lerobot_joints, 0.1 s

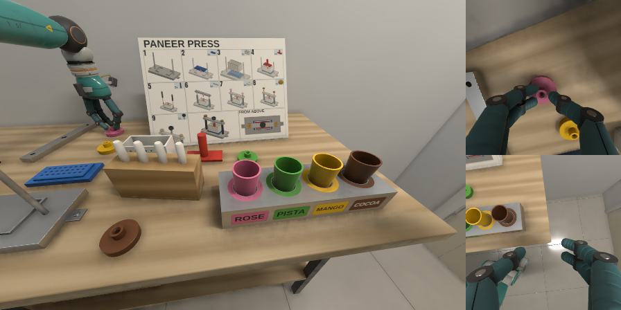R joints 47 69 -27 125 74 -89 123, 431 -251 174, 31 14 -94, 41 -91 0, 56, tips 0 -37 145, 12 36 147, -12 36 146. L joints 55 68 -49 49 -96 80 -93, 493 576 35, 0 0 -100, 11 -99 0, 16, tips 0 17 145, 12 -16 147, -12 -16 146. Torso joints 484. Base. Head 21 36. Camera 190 31 255, 76 29 -59, 35 -94 0
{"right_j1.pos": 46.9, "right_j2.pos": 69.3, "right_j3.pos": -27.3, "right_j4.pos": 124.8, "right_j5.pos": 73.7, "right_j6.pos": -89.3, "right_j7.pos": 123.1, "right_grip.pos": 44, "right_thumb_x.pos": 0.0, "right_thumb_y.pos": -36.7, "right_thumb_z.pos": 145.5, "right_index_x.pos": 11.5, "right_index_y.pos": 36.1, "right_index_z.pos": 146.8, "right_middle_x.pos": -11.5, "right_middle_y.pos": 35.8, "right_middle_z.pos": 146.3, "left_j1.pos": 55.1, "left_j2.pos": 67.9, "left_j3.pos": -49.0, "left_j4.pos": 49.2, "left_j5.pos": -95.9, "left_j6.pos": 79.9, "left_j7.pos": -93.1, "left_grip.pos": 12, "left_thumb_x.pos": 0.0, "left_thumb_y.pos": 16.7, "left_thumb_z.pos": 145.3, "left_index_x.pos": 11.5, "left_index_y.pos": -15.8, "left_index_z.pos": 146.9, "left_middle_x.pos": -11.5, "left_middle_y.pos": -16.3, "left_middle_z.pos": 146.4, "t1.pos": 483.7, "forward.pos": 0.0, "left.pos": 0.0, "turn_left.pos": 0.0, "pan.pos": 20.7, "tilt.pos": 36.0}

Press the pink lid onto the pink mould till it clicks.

{"right_j1.pos": 46.9, "right_j2.pos": 69.3, "right_j3.pos": -27.3, "right_j4.pos": 124.8, "right_j5.pos": 73.7, "right_j6.pos": -89.3, "right_j7.pos": 123.1, "right_grip.pos": 45, "right_thumb_x.pos": 0.0, "right_thumb_y.pos": -36.5, "right_thumb_z.pos": 145.5, "right_index_x.pos": 11.5, "right_index_y.pos": 36.7, "right_index_z.pos": 146.9, "right_middle_x.pos": -11.5, "right_middle_y.pos": 35.3, "right_middle_z.pos": 146.3, "left_j1.pos": 54.8, "left_j2.pos": 67.4, "left_j3.pos": -49.1, "left_j4.pos": 48.7, "left_j5.pos": -96.0, "left_j6.pos": 79.3, "left_j7.pos": -93.4, "left_grip.pos": 8, "left_thumb_x.pos": 0.0, "left_thumb_y.pos": 13.1, "left_thumb_z.pos": 144.3, "left_index_x.pos": 11.5, "left_index_y.pos": -12.2, "left_index_z.pos": 145.9, "left_middle_x.pos": -11.5, "left_middle_y.pos": -13.2, "left_middle_z.pos": 145.9, "t1.pos": 483.7, "forward.pos": 0.1, "left.pos": 0.0, "turn_left.pos": 0.0, "pan.pos": 20.7, "tilt.pos": 36.0}
